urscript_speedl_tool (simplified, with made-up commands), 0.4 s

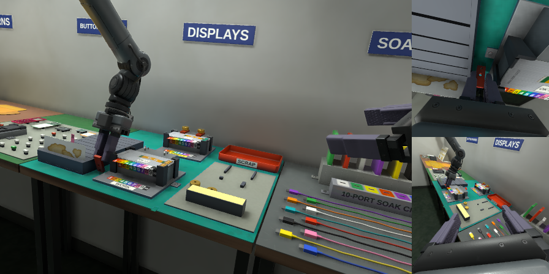R 241 66 390, -45 26 85, 76 -38 52, 94. L -266 268 700, -16 92 -36, 93 1 -38, 20. Base. Camera 316, 3 25 97, 99 -10 0

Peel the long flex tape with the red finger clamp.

right: speedl(in_tool([0.000, 0.000, 0.000, 0.00, 0.00, 0.00]), a=5)
right: rq_move(0)
left: speedl(in_tool([-0.055, 0.001, 0.025, 0.00, 0.00, 0.00]), a=5)
left: rq_move(255)
set_base([0.000, 0.000, 0.000])
